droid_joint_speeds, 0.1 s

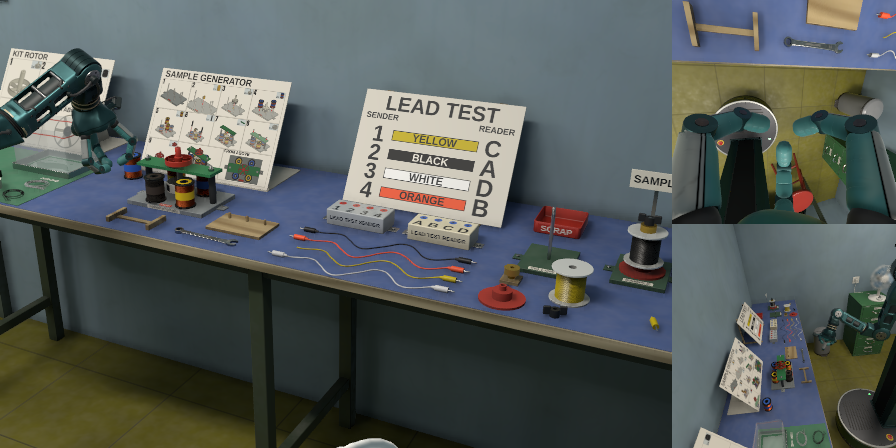R joints 18 -1 120 30 -101 101, 406 -80 192, 16 -25 -96, -42 -89 16, 28, tips 0 -26 137, 17 10 135, -17 10 135. Torso joints 835. Base. Camera -857 -1356 791, 80 46 -39, 50 -87 0

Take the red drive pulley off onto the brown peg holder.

[0.17, 0.46, -0.47, 0.25, 0.12, 0.86, 0.80, 0.000, 0.000, 0.000, 0.000, 0.000, 0.000, 0.000, 0.000, 0.000, 0.000, 0.000, 0.000, 0.00]
